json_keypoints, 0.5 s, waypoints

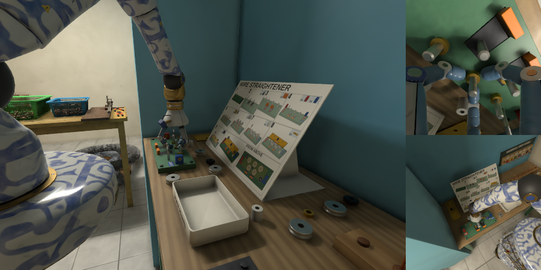R 418 319 19, 1 0 -100, -34 94 0, 25, tips 0 -21 132, 18 10 132, -18 10 133. Base. Camera 281 -360 280, 32 90 -29, 94 -33 1
{"arm": {"points": [417.2, 319.0, 139.4, 425.6, 297.4, 19.5, 410.2, 340.3, 19.3], "thumb": [0.0, -20.9, 131.9], "index": [18.0, 10.4, 132.4], "middle": [-17.7, 10.4, 132.5]}, "base": [0.0, 0.0, 0.000]}

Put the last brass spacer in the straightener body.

{"arm": {"points": [428.8, 264.2, 193.4, 437.8, 241.8, 73.3, 421.4, 288.4, 73.5], "thumb": [0.0, -22.9, 132.9], "index": [19.9, 11.4, 132.3], "middle": [-19.1, 10.9, 132.4]}, "base": [0.2, -0.4, 0.000]}
